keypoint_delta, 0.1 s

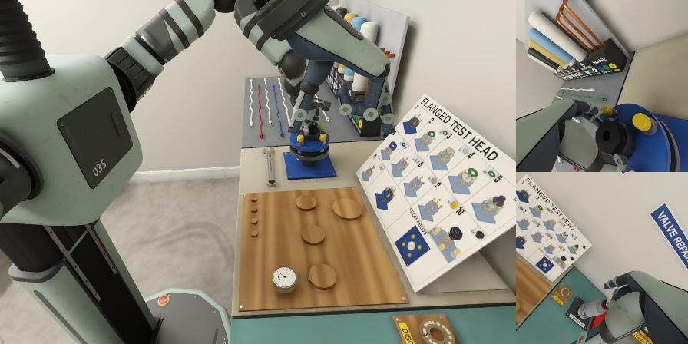R 81 146 277, -1 100 0, 99 1 -12, 61, tips 13 -11 103, 13 89 104, 5 37 62, -9 34 56. L 141 436 816, 0 100 0, -45 0 -89, 56, tips 12 -5 104, 20 -74 105, 5 -74 105, -8 -34 55. Base. Camera 573, -4 59 81, 100 6 0

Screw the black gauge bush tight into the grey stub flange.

R500500500504500500495500501t500500500i500499501m500500500r500500500 L501501499531500487468500513t500500500i500500500m500500500r499500500 B500500500
